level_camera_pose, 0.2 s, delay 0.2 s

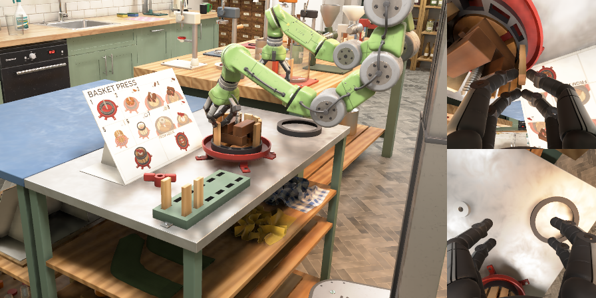R 202 437 1920, 1 98 19, 99 1 -10, 89, tips 19 -52 147, 18 53 147, -18 53 147, -18 -52 147. L -10 488 1554, -21 88 42, -88 1 -47, 10, tips 18 14 147, 18 -12 147, -18 -7 146, -18 7 146. Base. Camera 630, 1 36 93, 100 -2 0
R550609730501598519599501490089t500500500i500500500m500500500r500500500 L497622639479588542412501453010t500500500i500500500m500500500r500500500 B500500500

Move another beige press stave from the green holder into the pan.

L497616635480589542410501456021t500506500i500495500m500490500r500510500
